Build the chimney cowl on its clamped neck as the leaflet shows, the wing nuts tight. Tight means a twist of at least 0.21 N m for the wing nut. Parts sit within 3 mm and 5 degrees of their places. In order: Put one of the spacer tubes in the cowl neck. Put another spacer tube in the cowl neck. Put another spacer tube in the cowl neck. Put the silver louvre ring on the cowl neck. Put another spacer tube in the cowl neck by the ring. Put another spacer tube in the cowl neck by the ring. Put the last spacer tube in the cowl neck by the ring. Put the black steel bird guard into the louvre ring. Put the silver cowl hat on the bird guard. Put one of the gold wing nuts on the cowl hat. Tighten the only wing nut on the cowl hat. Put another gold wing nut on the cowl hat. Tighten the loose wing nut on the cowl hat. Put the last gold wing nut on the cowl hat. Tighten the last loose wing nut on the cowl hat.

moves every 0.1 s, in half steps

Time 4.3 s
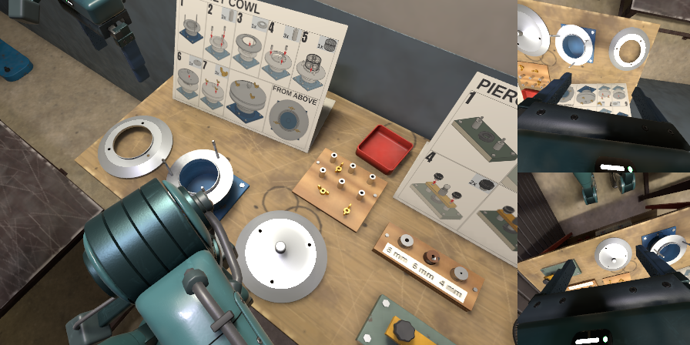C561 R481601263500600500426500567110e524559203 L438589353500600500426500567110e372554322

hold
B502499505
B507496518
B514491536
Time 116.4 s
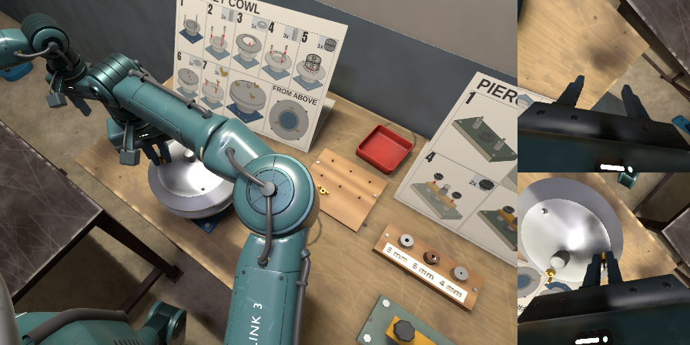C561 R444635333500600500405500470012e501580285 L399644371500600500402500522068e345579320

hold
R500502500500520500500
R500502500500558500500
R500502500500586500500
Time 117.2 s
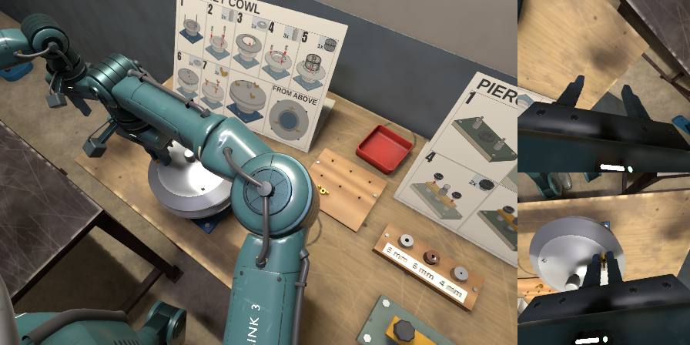C561 R444635333500600500416500554012e501578285 L399644371500600500402500522068e345579320

R500502502500598500500
R500502502500598500500
R500502502500592500500
R500502502500562500500
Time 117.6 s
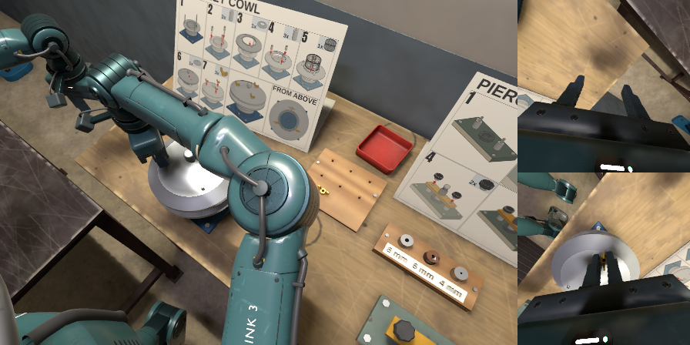C561 R444635333500600500469500595012e501577284 L399644371500600500402500522068e345579320

hold
hold
R500502502500500500500
R500502502500500500522e498492498
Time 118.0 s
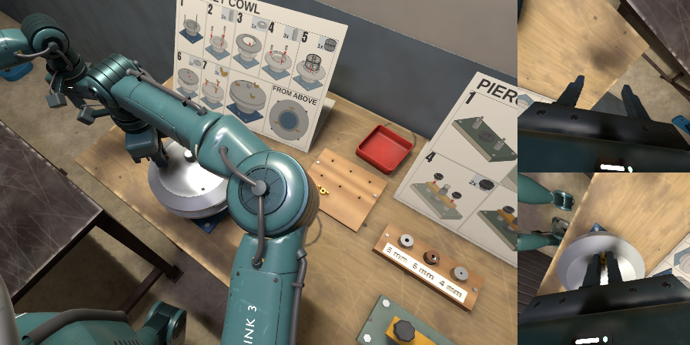C561 R444635333500600500480500598012e500577284 L399644371500600500402500522068e345579320

hold
hold
hold
hold
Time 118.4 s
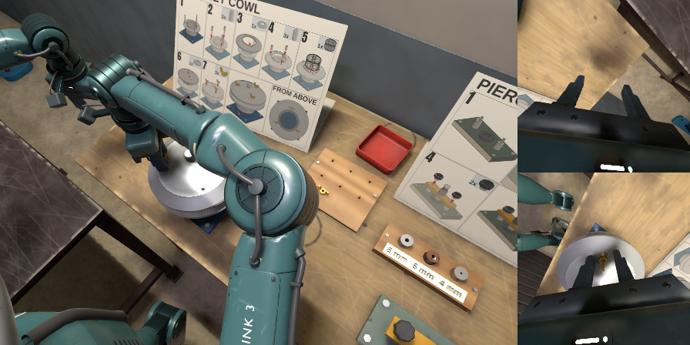C561 R444635334500600500480500598034e500576284 L399644371500600500402500522068e345579320

hold
R500498500500502500500
R502492500500514500500
R500484500500526500500
R485486506500514500500
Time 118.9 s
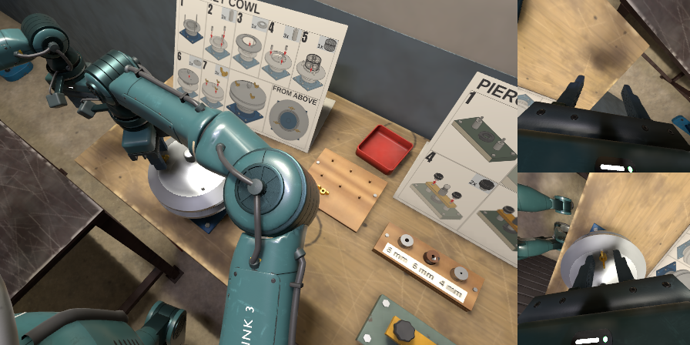C561 R444633334500600500491500600034e500575284 L399644371500600500402500522068e345579320

R466494513500492500500
R462502524500478500500
R474502534500476500500
R498502536500476500500
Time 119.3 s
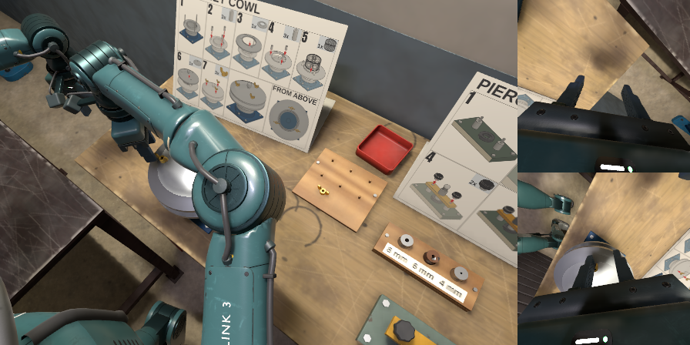C561 R438633339500600500477500597035e491577286 L399644371500600500402500522068e345579320

R517502533500476500500
R530502525500476500500
R536500516502476500500
R539500498502476500500
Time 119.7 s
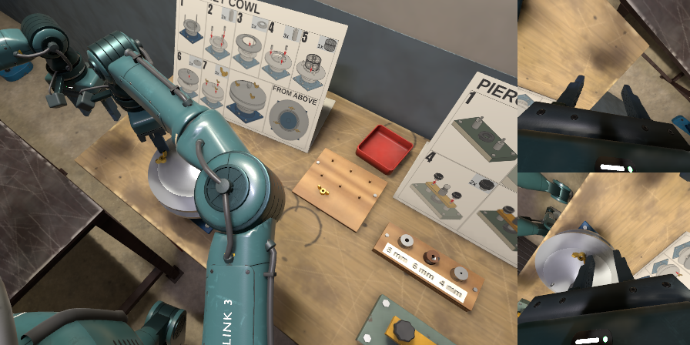C561 R444633343500600500461500592034e491580286 L399644371500600500402500522068e345579320

R530500478500476500500e544486491
R514500466500476500500
R500500462500476500500
R482500461498476500500
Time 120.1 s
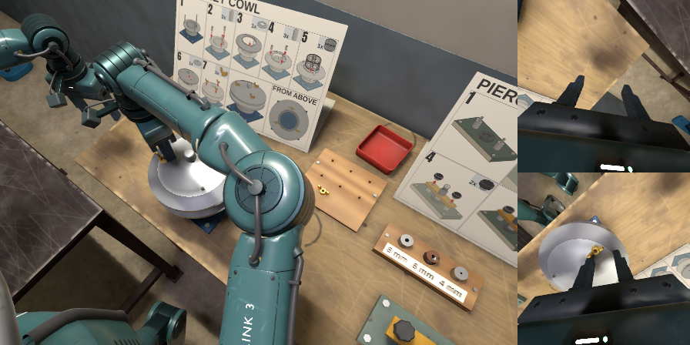C561 R446633337500600500445499584034e500577285 L399644371500600500402500522068e345580320

R465500466498476500500
R455500479500476500500
R453500492500478500500
R463500514500478500500
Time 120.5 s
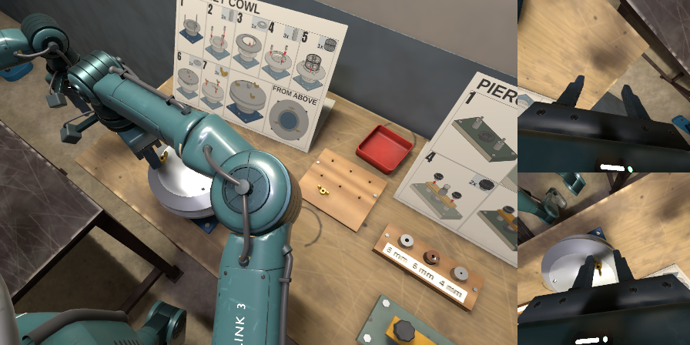C561 R438633333500600500432500573035e496578285 L399644371500600500402500522068e345580320

R473500528500476500500
R492500535500476500500
R513500534500476500500
R530502529500478500500
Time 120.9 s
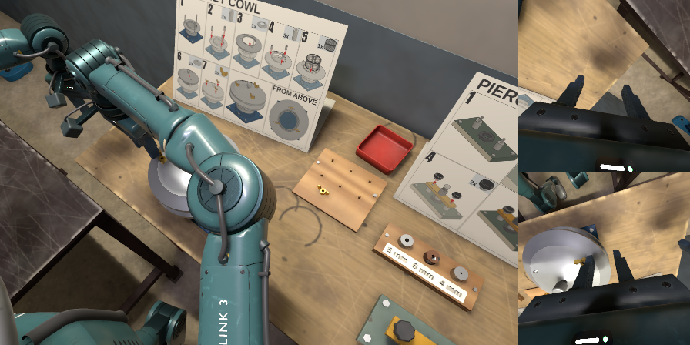C561 R437633340500600499420501560034e489581286 L399644371500600500402500522068e345580320

R535502522502478500500
R536500502502476500500e535490496
R533498481502476500500
R522498467500476500500
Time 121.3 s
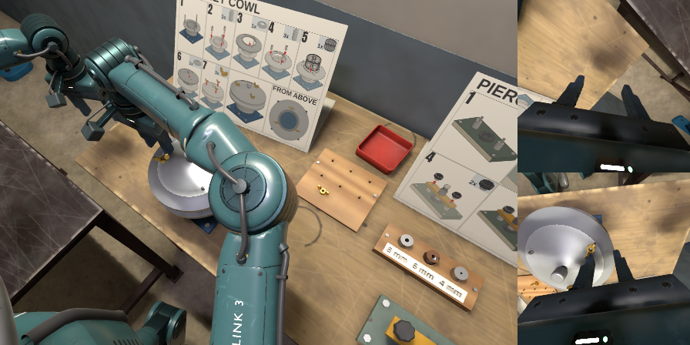C561 R443633339500600500411500546034e495580286 L399644371500600500402500522068e345579320

R503500456500476500500
R485500453500476500500
R475500453498476500500
R466500470498476500500
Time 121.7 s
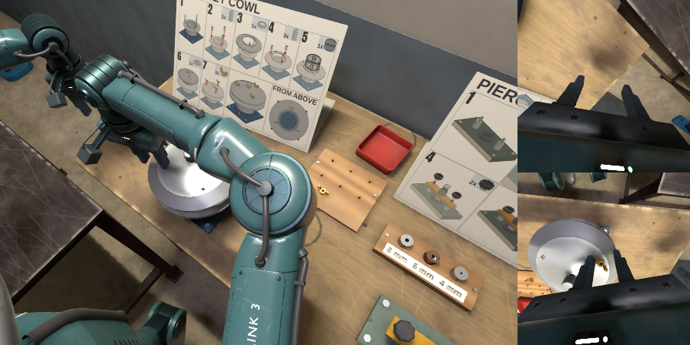C561 R441633330500600500405500530034e501578285 L399644371500600500402500522068e345579320

R461500492500476500500
R465500515500478500500
R473500528500476500500
R490502537500476500500
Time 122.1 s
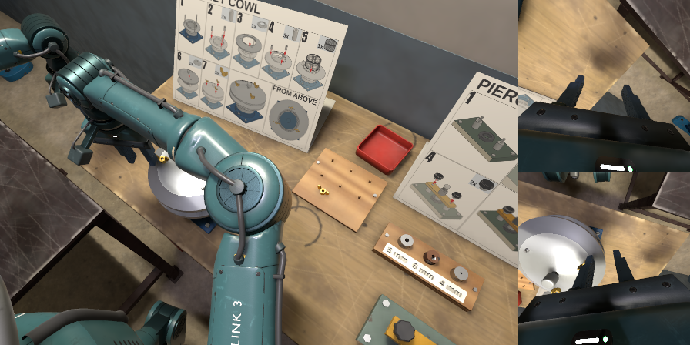C561 R434633333500600500401500513034e494580286 L399644371500600500402500522068e345579320

R504502541500476500500
R519502533502478500500
R532500517500476500500
R539500498500476500500
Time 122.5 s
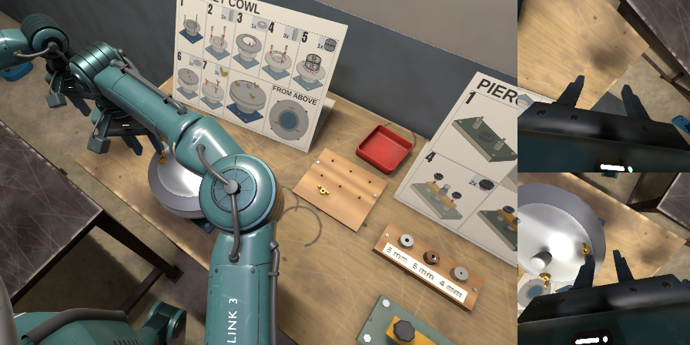C561 R438633338500600499400500496034e492582287 L399644371500600500402500522068e345579320

R539500484502478500500e550492494
R530500466502478500500e552484490
R517498454500476500500
R500500451498476500500
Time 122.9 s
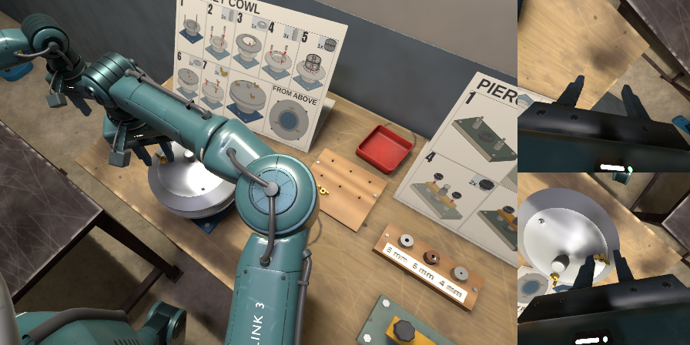C561 R443634331500600500402500479034e502580285 L399644371500600500402500522068e345579320

R484500459498476500500
R470500473498476500500
R461500488500476500500
R462500508500476500500
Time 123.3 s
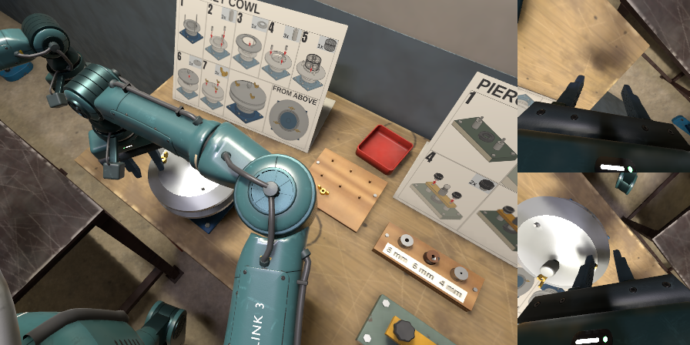C561 R438634327500600500407500463034e501580285 L399644371500600500402500522068e345579320

R472500526500476500500
R486500538500476500500
R496500540500476502500
R515502531500476500500
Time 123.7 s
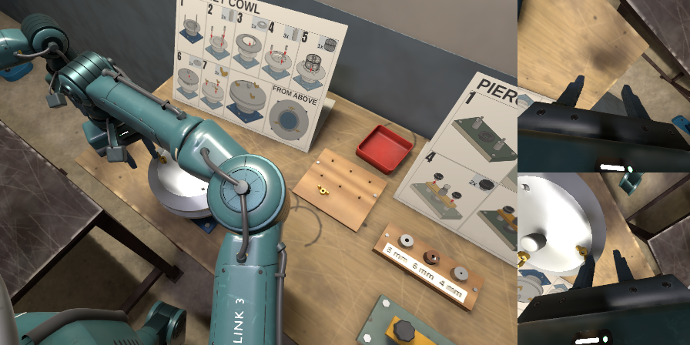C561 R435634334500600499415499447034e494582287 L399644371500600500402500522068e345579320

R533502522502476500500
R542500503502478500500
R543500487502478500480
R529500484500486500500e533490493
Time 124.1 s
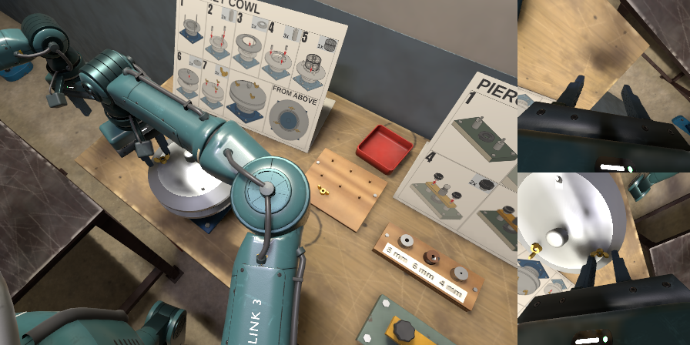C561 R443634334499600500425500434024e500583286 L399644371500600500402500522068e345579320

R515500492e515494496
R506500499
R504500501
hold
hold
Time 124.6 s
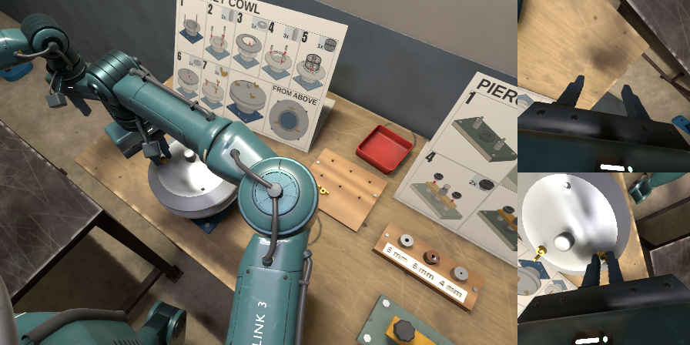C561 R444634333500600500425500434014e502582286 L399644371500600500402500522068e345579320

hold
R500500502500536500500
R500500502500574500500
R500500502500592498500e497484495
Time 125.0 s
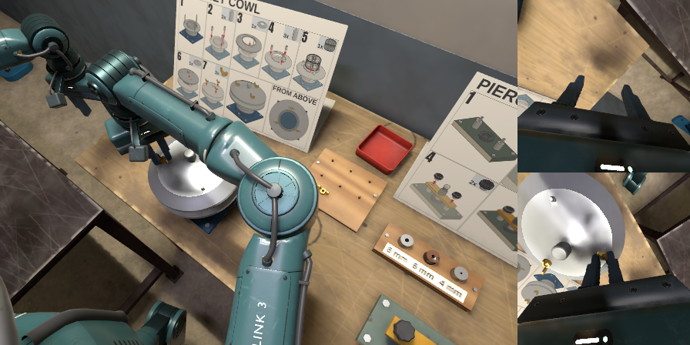C561 R444634333500600500408499461014e502582286 L399644371500600500402500522068e345579320

R500500502500596498500
R502500502500596500500
R502500500500596502500
R502500500500594500500e499486496
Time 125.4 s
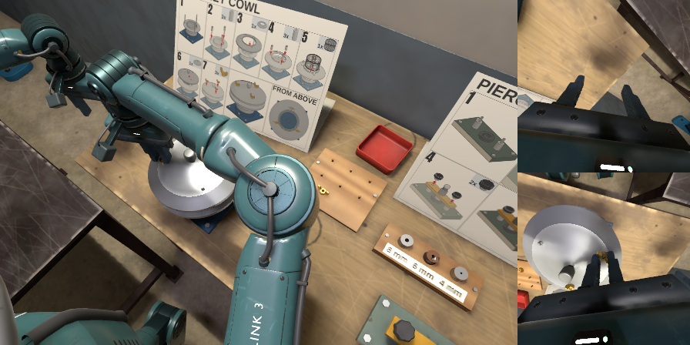C561 R444634333499600500404499528015e502580285 L399644371500600500402500522068e345579320

R502500500500594498500
R500500500500594500500
R500500500500594500500e496486497
R500500500500596500500
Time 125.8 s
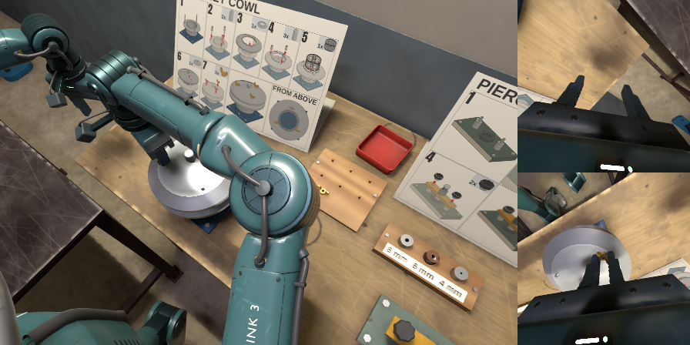C561 R444634333500600500442500582016e501577284 L399643371500600500402500522068e345579320

R500500500500592500500
R500500500500570500500
R500500500500548500500e496490497
R500500500500486500500
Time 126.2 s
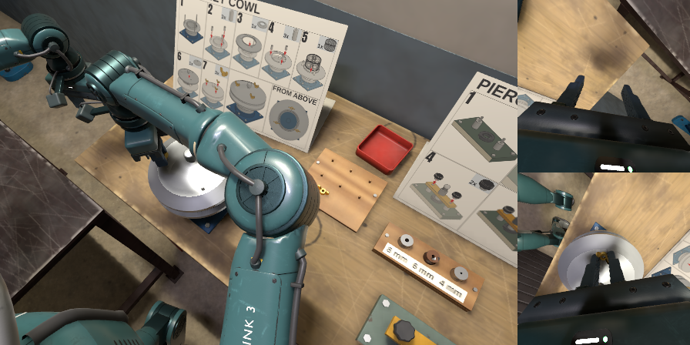C561 R444634333500600500480500598017e500575284 L399644371500600500402500522068e345579320

hold
hold
R500500500500500500500
hold
R500500500500500500512
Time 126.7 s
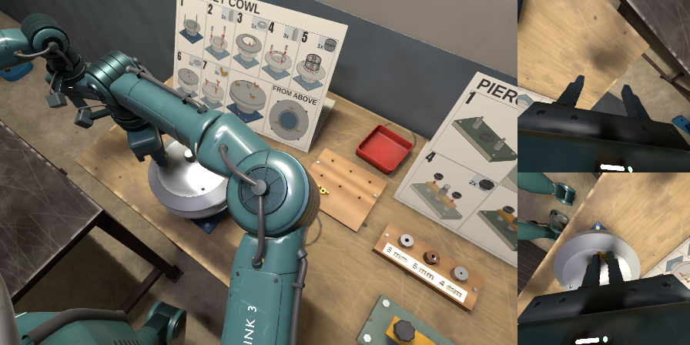C561 R444634333500600500467500594014e501576284 L399644371500600500402500522068e345579320

hold
hold
hold
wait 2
R500490500
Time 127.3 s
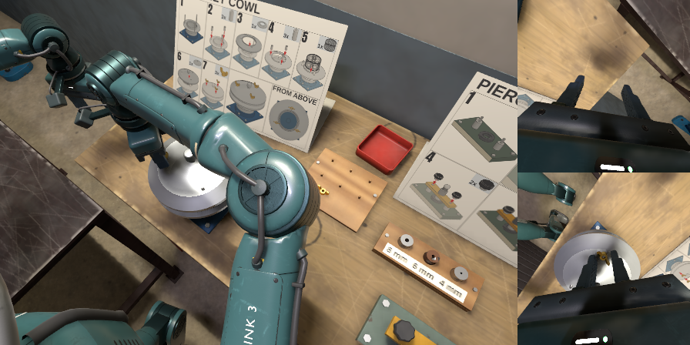C561 R444634333500600500467500594026e501576284 L399644371500600500402500522068e345579320

R502478500500498500500
R508462499500492500500
R516454501500484500500
R531456499500476500500
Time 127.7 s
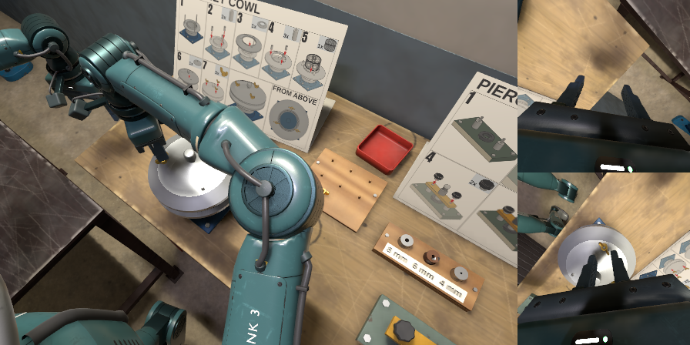C561 R446626333500600500460500591026e502573283 L399644371500600500402500522068e345579320

R543466499500468500500
R553478498500464500500
R559490497500462500500
R561498496500462500500
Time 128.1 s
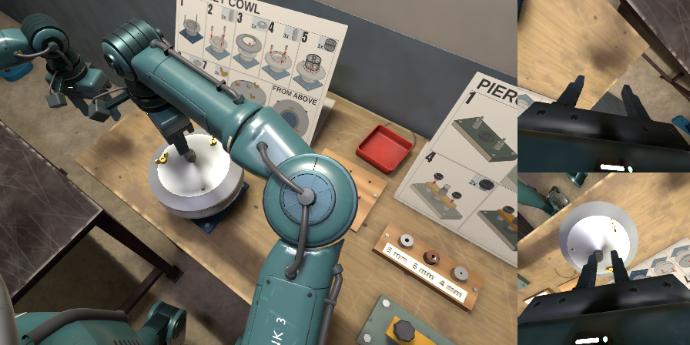C561 R458622333500600500437500578026e510572281 L399644371500600500402500522068e345579320

R563502496500462500500e549502484
R565502496500462498500e548502481
R563504496500462498500e546506481
R561508496500462500500e543512483
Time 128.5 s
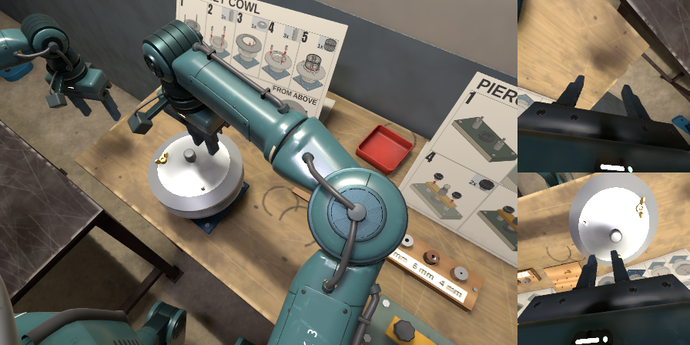C561 R471622332500600501418500558026e520573277 L399644371500600500402500522068e345579320

R561514498498462500500e541514482
R563518498500462500500
R559520495500462500500
R559522495500462500500
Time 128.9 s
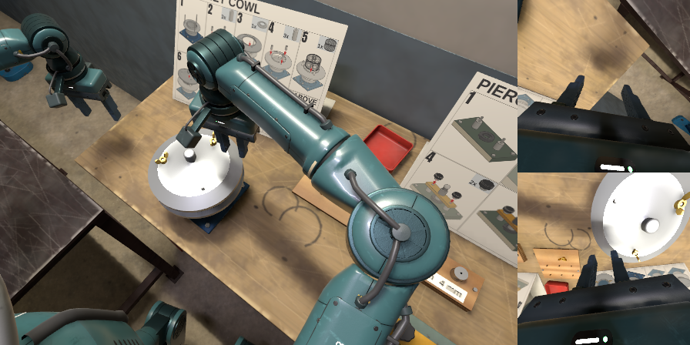C561 R484626331499600500406499533026e529577273 L399644371500600500402500522068e345579320

R557526497500462498500
R555530497500462498500
R553534496500462500500
R553536496500462500500
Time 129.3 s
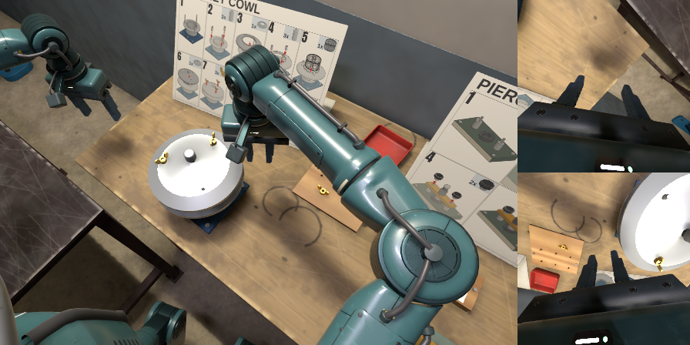C561 R495632331499600500400499506026e537582269 L399644371500600500402500522068e345579320

R551538498500462500500
R551538498500462498500e523516483
R551538498500462498500
R551536496500462500500
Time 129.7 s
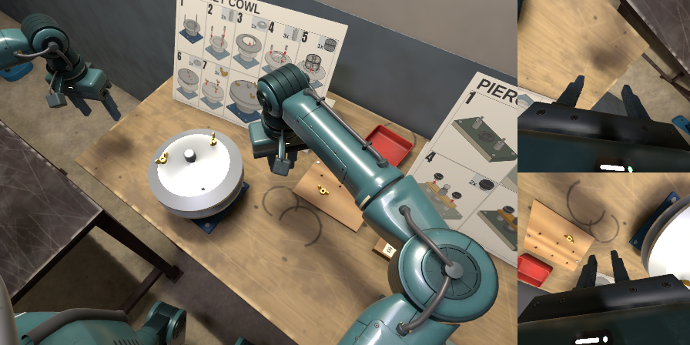C561 R506640330500600500402500478026e542586265 L399644371500600500402500522068e345579320

R551538496500462500500
R551538496500462500500
R551538498500462500500
R553536498500462500500
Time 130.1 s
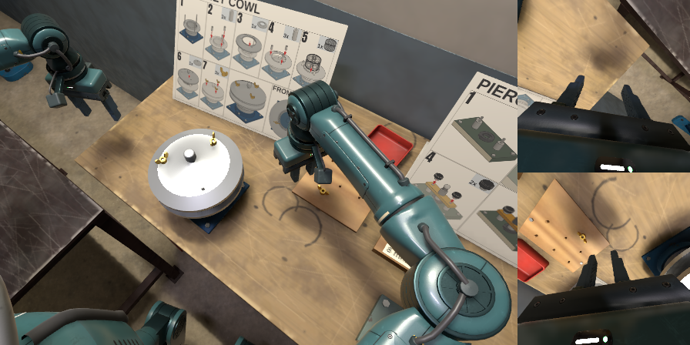C561 R517648330499600500412499453026e547591261 L399644371500600500402500522068e345579320

R551536496500462498500
R549536496500462498500
R545534497500466500500
R535524499500476500500
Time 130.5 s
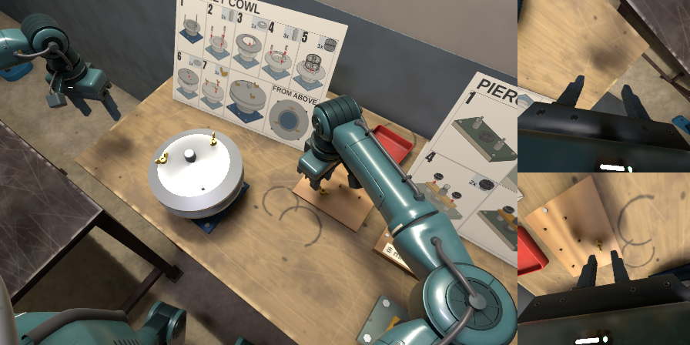C561 R527655329499600500427500432026e550596258 L399644371500600500402500522068e345579320

R520516499500484500500
R510508500
hold
hold
hold
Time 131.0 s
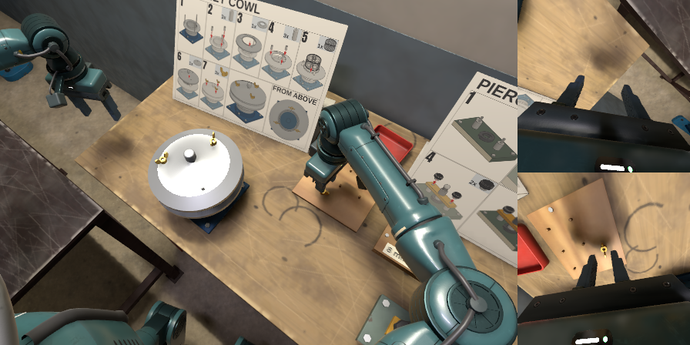C561 R528657329500600500430500428026e550597258 L399644371500600500402500522068e345579320

R500508500500498498497e497494504
R500520500500498498496
R498532500500498500500
R498540500500498500500
